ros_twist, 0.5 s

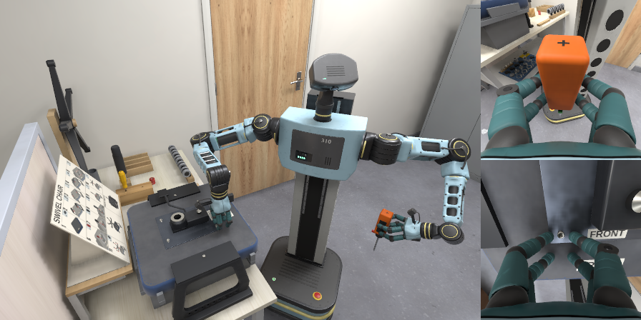R 417 -267 878, 0 0 -100, -66 -75 0, 21, tips 19 -18 132, 19 19 131, -19 18 131, -19 -18 131. L 111 308 815, -21 -89 -40, -97 23 0, 35, tips 18 27 130, 19 -24 130, -19 -25 130, -19 26 131. Base. Camera 1077 141 1635, -77 -37 -52, -43 90 -2

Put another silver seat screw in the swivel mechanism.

right_twist: {linear: {x: -0.012, y: -0.013, z: 0.057}, angular: {x: 0.05, y: 0.05, z: -0.06}}
right_gripper: {position: 0.020}
right_thumb: {thumb_x: 0.000, thumb_y: 0.000, thumb_z: 0.000}
right_index: {index_x: 0.000, index_y: 0.000, index_z: 0.000}
right_middle: {middle_x: 0.000, middle_y: 0.000, middle_z: 0.000}
right_ring: {ring_x: 0.000, ring_y: 0.000, ring_z: 0.000}
left_twist: {linear: {x: 0.000, y: 0.000, z: 0.000}, angular: {x: 0.00, y: 0.00, z: 0.00}}
left_gripper: {position: 0.020}
left_thumb: {thumb_x: 0.000, thumb_y: 0.000, thumb_z: 0.000}
left_index: {index_x: 0.000, index_y: 0.000, index_z: 0.000}
left_middle: {middle_x: 0.000, middle_y: 0.000, middle_z: 0.000}
left_ring: {ring_x: 0.000, ring_y: 0.000, ring_z: 0.000}
cmd_vel: {linear: {x: 0.000, y: 0.000}, angular: {z: 0.000}}
